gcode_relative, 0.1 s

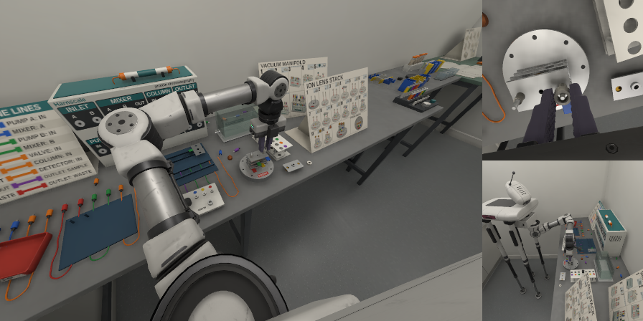R 664 -225 111, 0 0 -100, 14 -99 0, 17. Base. Camera 248 -21 506, 67 -18 -71, -26 -96 0

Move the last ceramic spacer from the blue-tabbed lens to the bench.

G91 G1 X-0.4 Y-1.9 Z8.1 A0.0 B0.0 C0.0 S0.0
